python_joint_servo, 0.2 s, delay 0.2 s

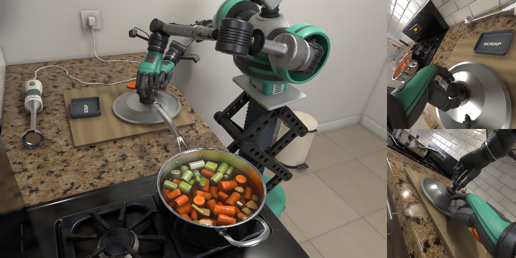R joints 7 65 -21 138 -139 32 -160, 429 -114 926, 35 30 -88, 68 57 47, 0, tips 33 79 94, 29 110 121, 5 40 64, -10 37 58, -22 38 54. L joints 115 5 -106 85 80 -99 125, 513 -21 995, 0 0 -100, -66 -75 0, 48, tips 15 -15 124, 24 -78 125, 7 -78 125, -10 -40 65, -22 -40 58. Torso joints 248. Base. Camera 800 932 1521, -38 -73 -57, -91 42 7
right.servo_j([0.121, 1.141, -0.361, 2.406, -2.435, 0.562, -2.787])
right.gripper.move(0.000)
right.move_thumb(0.033, 0.079, 0.094)
right.move_index(0.029, 0.110, 0.121)
right.move_middle(0.005, 0.040, 0.064)
right.move_ring(-0.010, 0.037, 0.058)
right.move_little(-0.022, 0.038, 0.054)
left.servo_j([2.009, 0.081, -1.854, 1.484, 1.388, -1.735, 2.178])
left.gripper.move(0.048)
left.move_thumb(0.015, -0.015, 0.124)
left.move_index(0.024, -0.078, 0.125)
left.move_middle(0.007, -0.078, 0.125)
left.move_ring(-0.010, -0.040, 0.065)
left.move_little(-0.022, -0.040, 0.058)
torso.move(0.248)
base.move(0.000, 0.000, 0.000)

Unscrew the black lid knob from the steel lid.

right.servo_j([0.131, 1.135, -0.374, 2.398, -2.434, 0.575, -2.794])
right.move_index(0.028, 0.104, 0.123)
right.move_little(-0.022, 0.038, 0.055)
left.servo_j([2.023, 0.399, -1.850, 1.826, 1.180, -1.242, 1.477])
left.gripper.move(0.047)
left.move_thumb(0.015, -0.016, 0.124)
left.move_middle(0.007, -0.079, 0.125)
left.move_ring(-0.010, -0.040, 0.066)
left.move_little(-0.021, -0.040, 0.059)
torso.move(0.249)
